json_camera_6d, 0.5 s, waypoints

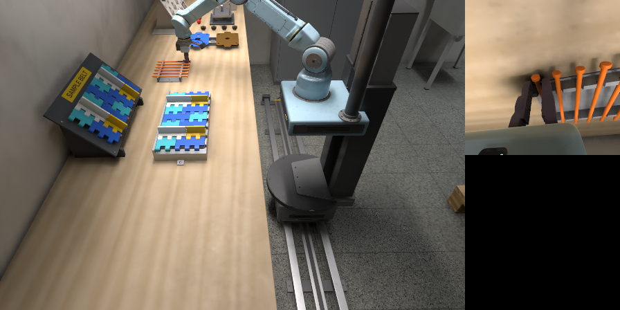R -231 -476 1551, 1 73 68, 1 68 -73, 16. Base. Camera 738, -1 -73 -68
{"arm": {"position": [-0.231, -0.476, 1.551], "rotation": [1.000, -0.012, 0.001, 0.008, 0.681, -0.733], "gripper": 0.016}, "base": [0.000, 0.000, 0.000]}

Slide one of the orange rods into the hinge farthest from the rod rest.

{"arm": {"position": [-0.231, -0.478, 1.552], "rotation": [1.000, -0.020, 0.002, 0.015, 0.682, -0.731], "gripper": 0.000}, "base": [0.000, 0.000, 0.000]}
